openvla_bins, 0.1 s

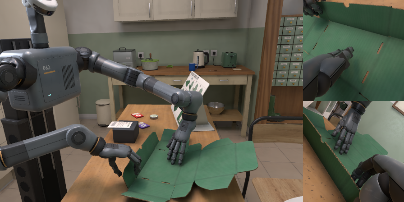R -88 251 792, 28 90 33, 95 -32 6, 45, tips 17 16 124, 26 78 125, 6 78 125, -15 78 121. L 153 205 967, 32 79 53, 63 -59 51, 28, tips 58 -103 74, 33 -143 96, 6 -153 101, -21 -141 101. Base. Camera 522, -3 -95 -30

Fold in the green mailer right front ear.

128 128 128 128 128 128 119 128 128 128 128 128 128 128 128 128 128 128 128 128 128 128 128 128 128 36 128 128 128 128 128 128 128 128 128 128 128 128 128 128 128
